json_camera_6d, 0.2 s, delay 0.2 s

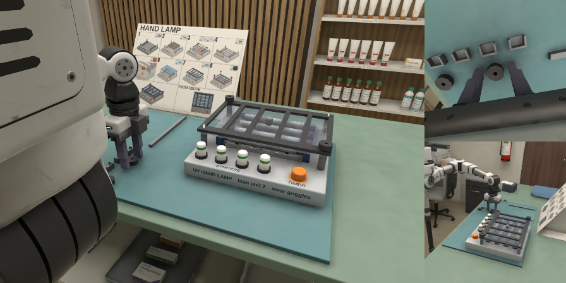R -193 40 691, -1 88 48, 38 -44 81, 42. Base. Camera 394, 1 -88 -48
{"arm": {"position": [-0.193, 0.040, 0.691], "rotation": [-0.926, -0.185, 0.329, 0.377, -0.441, 0.814], "gripper": 0.042}, "base": [0.000, 0.000, 0.000]}

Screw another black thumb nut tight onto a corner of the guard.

{"arm": {"position": [-0.193, 0.040, 0.691], "rotation": [-0.926, -0.185, 0.329, 0.377, -0.441, 0.814], "gripper": 0.035}, "base": [0.000, 0.000, 0.000]}
